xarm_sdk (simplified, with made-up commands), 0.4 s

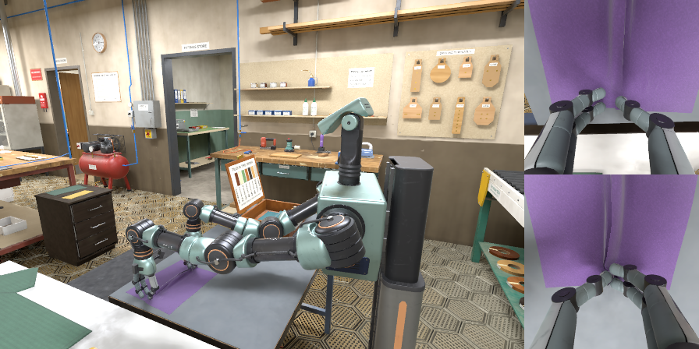R 636 -53 821, 3 12 -99, 98 -19 0, 0, tips 0 -8 144, 12 5 145, -12 5 145. L 698 151 818, 2 -1 -100, -96 27 -3, 13, tips 0 14 146, 12 -17 148, -12 -16 148. Base. Camera 79 882 1458, 26 -93 -24, -96 -27 0
right.set_servo_cartesian([635.8, -52.8, 821.0, 179.9, -7.1, 78.8])
right.set_gripper_position(0)
right.move_thumb(0.0, -8.3, 143.5)
right.move_index(11.5, 5.3, 145.0)
right.move_middle(-11.5, 5.0, 145.0)
left.set_servo_cartesian([697.9, 150.5, 818.3, -178.6, -0.4, -105.8])
left.set_gripper_position(87)
left.move_thumb(0.0, 13.9, 145.8)
left.move_index(11.5, -16.5, 148.1)
left.move_middle(-11.5, -15.8, 148.0)
base.move(0.0, 0.0, 0.0)

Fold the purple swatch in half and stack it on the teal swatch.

right.set_servo_cartesian([635.8, -52.6, 820.9, 179.9, -7.1, 78.8])
right.move_thumb(0.0, 0.1, 139.6)
right.move_index(11.5, -1.1, 142.1)
right.move_middle(-11.5, -1.7, 142.0)
left.set_servo_cartesian([688.4, 153.3, 829.9, -178.0, -0.4, -101.9])
left.set_gripper_position(53)
left.move_thumb(0.0, 10.7, 146.5)
left.move_index(11.5, -8.5, 146.9)
left.move_middle(-11.5, -8.1, 147.0)
base.move(0.2, -0.1, 0.0)
